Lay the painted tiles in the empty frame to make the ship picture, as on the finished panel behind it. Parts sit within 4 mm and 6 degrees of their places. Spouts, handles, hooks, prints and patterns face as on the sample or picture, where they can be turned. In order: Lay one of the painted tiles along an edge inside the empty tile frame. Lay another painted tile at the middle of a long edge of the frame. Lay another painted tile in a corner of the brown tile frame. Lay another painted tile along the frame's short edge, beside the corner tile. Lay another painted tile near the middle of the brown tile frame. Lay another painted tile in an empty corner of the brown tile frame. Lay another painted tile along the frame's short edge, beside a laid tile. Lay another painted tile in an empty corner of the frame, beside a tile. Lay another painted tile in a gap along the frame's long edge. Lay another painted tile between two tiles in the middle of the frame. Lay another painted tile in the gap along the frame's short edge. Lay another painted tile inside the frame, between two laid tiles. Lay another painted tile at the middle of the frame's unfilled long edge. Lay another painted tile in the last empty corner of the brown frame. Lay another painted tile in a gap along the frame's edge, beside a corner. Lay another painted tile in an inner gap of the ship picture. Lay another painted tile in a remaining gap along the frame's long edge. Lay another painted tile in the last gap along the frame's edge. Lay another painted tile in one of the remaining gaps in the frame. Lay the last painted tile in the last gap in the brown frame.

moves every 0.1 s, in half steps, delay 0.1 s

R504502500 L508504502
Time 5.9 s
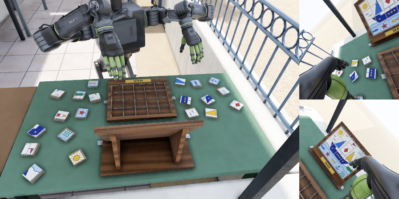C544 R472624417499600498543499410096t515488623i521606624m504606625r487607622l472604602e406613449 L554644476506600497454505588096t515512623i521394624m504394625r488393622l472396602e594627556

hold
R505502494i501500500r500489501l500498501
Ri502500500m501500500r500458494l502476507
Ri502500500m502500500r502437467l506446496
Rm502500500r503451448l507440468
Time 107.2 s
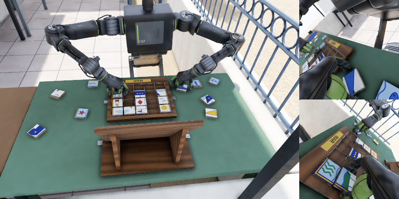C544 R462695457500600500599500513051t515514624i524580625m506580625r490543556l478542551e396629500 L553699479500600500596500472074t515498625i524409626m507409626r490460566l478461559e639656524

R507502499t500498500i500502500m500502500 Lt500489500i500511500m500512500
Rt500496500i500504500m500504500 Lt500492500
Rt499494500i500508500m500508500r500499502l500499501 Lt500497500i500505500m500504500
Ri500505500m500506500r500496504l501497503 Lt500499500i499502500
Rt500497500m500503500r500499505l500498505 Lt501491499i499505499m499506498r500500498l501500498
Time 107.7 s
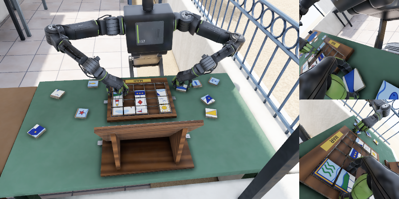C544 R462695457500600500599500513065t515507624i524587625m506587625r490541558l478540552e396629500 L553698479499600500596500472054t515489625i524420626m507420626r490460566l478461559e639656524

Rr500499503 Lt501482498i499508499m499508498r500500497
Rr500501504l500500502 Lt501480497i499509499m500509498r500500497l501499497
Rl501500502 Lt501479497i499511499m500511498r500500497
Rr500501503 Lr500500497l501500498
Rr500500502l500500502 Lr500500497l500500498
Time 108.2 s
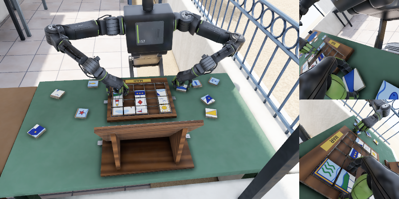C544 R462695457500600500599500513066t515506624i524587625m506588625r490541564l479539557e396629500 L553699479500600500596500472051t515487624i523421625m506421625r490460562l479460556e639656524

Rl500500502 Lt501480497i500510499r500500497l500500498
R504496500t500494500i500507500m500506500r500499501 L504498497t500482497i500509499m500509498l500500498
R504488500r500499501 L502484496t500483498r500499497l500499498
R498480504i500505500m500505500 L495472491500508500500t500484498i499508499l500499498
R488476512 L482466482500518500500m500508498r500499498
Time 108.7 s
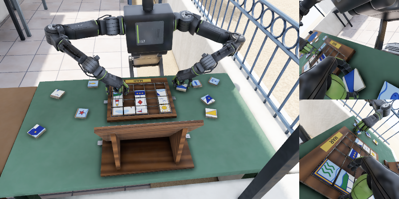C544 R461691458500600500599500513078t515501624i524594626m506593625r490540566l478539559e395629501 L551693478500600500595500468051t515487624i524421625m507421625r490459558l478459552e638655523

R473480523 L462468468502532501500t501485498r500499498l500499499
R457486533502504501500 L445474453502546501500i500507499l500499499
R446490538 L431484444500556500500r499499499
R442494541501504503500 L427494440500560500500r499498499
R441498543503506504500 L425500439499560502500e310472365
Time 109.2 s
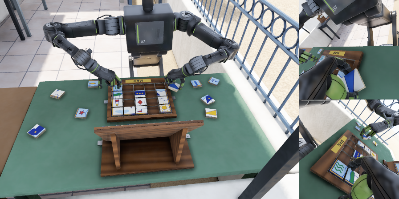C544 R448688466500600499599500512078t515500624i524594626m506594625r490540566l478539559e387633517 L536688466500600501575500433051t515488624i524422625m507422625r490458556l478458551e618655498

R441504543 L425504439499560502500e294464384
R444510542504504502500 L430510443499558502500e287456407
R448514539504506502500 L434514448499556502500e277444427
R454516535 L442512459499554502500e275440450
R464518529 L455510474497546501500e291456476
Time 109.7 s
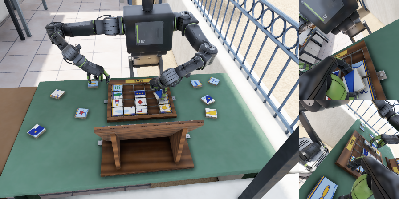C544 R431691477500600499600500510078t515500624i524594626m506594625r490540566l478539559e382642537 L516690452500600502530502405051t515488624i524422625m507422625r490457556l478458551e583646481

R472516522e498528559 L468510484497540501500e297470492
R484514514 L485514499502532501500e319474505
R492512507 L499512511503524499500e343474512
R499506502 L511504519500516500500e376478513
R504502500 Le397498514
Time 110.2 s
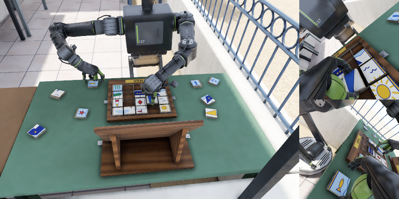C544 R425694482500600499600500510078t515500624i524594626m506594625r490540566l478539559e381646544 L508691445500600501511501401051t515488624i524422625m507422625r490457556l478458551e564639480

hold
hold
R506506501 L523514536
R503512504 L525518541500508500500
R502518505506506501500 L524520543500506500500
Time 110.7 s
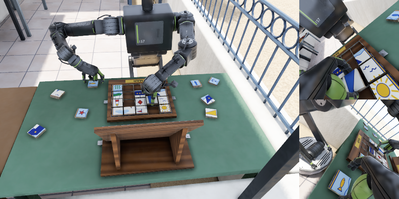C544 R424696482500600499600500510078t515500624i524594626m506594625r490540566l478539559e381646545 L509692446500600501512501401051t515488624i524422625m507422625r490457556l478458551e567640480

R505520504 L522520537t502484498i499507499
R505518503 L518520531
R506512501 L515516528
R509506500504504502500 L515510525
hold
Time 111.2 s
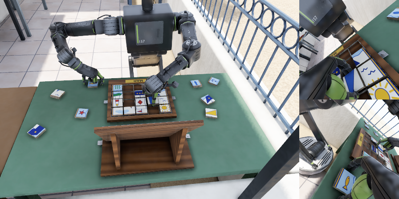C544 R424699483500600500600500509078t515500624i524594626m506594625r490540566l478539559e381646546 L510695448500600500513500401051t515488624i524422625m507422625r490457556l478458551e569641480

hold
hold
L512506521501508507500
L511504519498510513500
hold
L514502522t501483498i499508499
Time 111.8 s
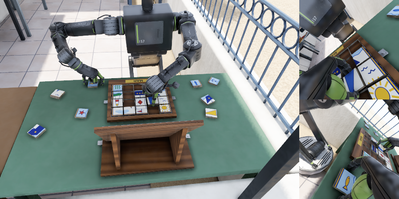C544 R424699483500600500600500509078t515500624i524594626m506594625r490540566l478539559e381646546 L509695448495600499512500401051t516488624i524422625m507422625r490457556l478458551e571642480

Lm499508498
hold
Rt500506500i500495500m500494500 Lt501487499i500506500m499506499
Rt500512500i500489500m500488500 Lt500496500i500502500m500502500
Rt500512500i500489500m500488500 Lt500501500i500499500m501499500
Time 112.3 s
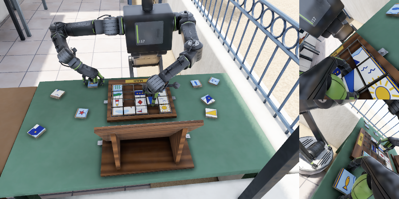C544 R424699483500600500600500509072t515503624i524591626m506590625r490540566l478539559e381646546 L509695448495600499512500401052t516488624i524421625m506422625r490457556l478458551e572642480

Rt500510500i500489500m500494500 Lt500503500i500497500m501497500
Rt500505500i500499500 Lt500505500i500495500m500495500
Rt501511499i500497500m500495499r500500498l501500498 Lt500506500i500493500m500492500r500502504l500502504
Rt501518497i499493499m500491498r500500497 Lt500503500m500494500l500501503
Rt501518497i499491499m500490498r500500497l501500497 Lm500497500r500502507l501502505
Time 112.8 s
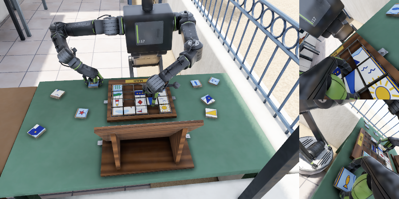C544 R424699483500600500600500509052t515514624i524582626m506582625r490540564l479539558e381646546 L509695448495600499512500401065t515494625i524414625m507414625r490458558l478459553e572642480

Rt501519497i499488499m500488498r500500497 Lr500500504l501500503
Rt501519497m499487498r500500497l501500498 Lt500499500r500500504l500500503
Rm499488498r500500497l500500498 Ll500500502
Rr500500497l500500498 Lr500500502
Ll501500501
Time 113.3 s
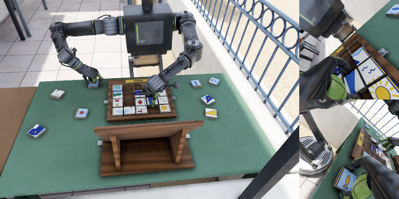C544 R424699483500600500600500509051t515515624i524580626m506580625r490540560l479539554e381646546 L509695448495600499512500401066t515494624i524413625m507413625r490459564l478460558e572642480

Rt501518497i499491499m500490498r500501498l500501498 Lr500501501l501500501
Rt500517497m500491498 Lr500501501
Rr499501498 L514504522
R509498500i500492499l500501499 L514502522502506501500l500501501
L514502522
Rr500501499l500501499
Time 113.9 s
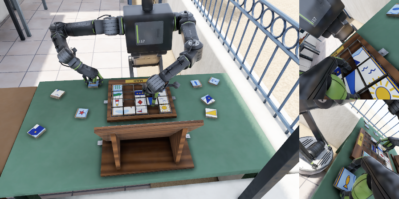C544 R424699483500600500600500509051t515514624i524580625m506580625r490541557l478541552e381646546 L509694448495600499512500401066t515494624i524413625m507413625r490460566l478461560e572642480

L514504522
hold
R511494501 L514500522t500507500i500493500m499493500
R511480501 L516494521501508498500
R521466499 L525486526502506496500m500495500
R540458495 L544480533502502496500
